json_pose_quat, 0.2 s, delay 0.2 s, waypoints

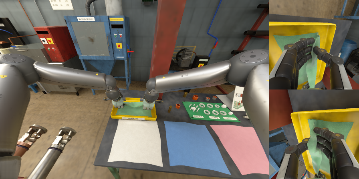R 631 -41 45, 50 2 -87, -87 -2 -50, 0, tips 0 -4 142, 23 8 147, 0 11 146, -23 8 147. L 626 167 46, 50 1 -87, 87 3 50, 0, tips 0 6 143, 23 -8 147, 0 -11 146, -23 -8 147. Base. Head 6 37. Camera 142 10 562, 79 8 -61, 10 -100 0
{"right": {"position": [0.631, -0.041, 0.045], "rotation": [0.185, -0.692, 0.674, -0.178], "gripper": 0.000, "thumb": [0.000, -0.004, 0.142], "index": [0.023, 0.008, 0.147], "middle": [0.000, 0.011, 0.146], "ring": [-0.023, 0.008, 0.147]}, "left": {"position": [0.626, 0.167, 0.046], "rotation": [0.182, 0.673, 0.693, 0.184], "gripper": 0.000, "thumb": [0.000, 0.006, 0.143], "index": [0.023, -0.008, 0.147], "middle": [0.000, -0.011, 0.146], "ring": [-0.023, -0.008, 0.147]}, "base": [0.000, 0.000, 0.000], "head": [0.098, 0.650]}

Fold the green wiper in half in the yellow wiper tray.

{"right": {"position": [0.612, -0.042, 0.037], "rotation": [0.199, -0.689, 0.669, -0.194], "thumb": [0.000, -0.002, 0.141], "middle": [0.000, 0.004, 0.143], "ring": [-0.023, 0.009, 0.147]}, "left": {"position": [0.608, 0.166, 0.038], "rotation": [0.197, 0.669, 0.688, 0.202], "thumb": [0.000, 0.001, 0.140], "middle": [0.000, -0.006, 0.144]}, "head": [0.096, 0.656]}
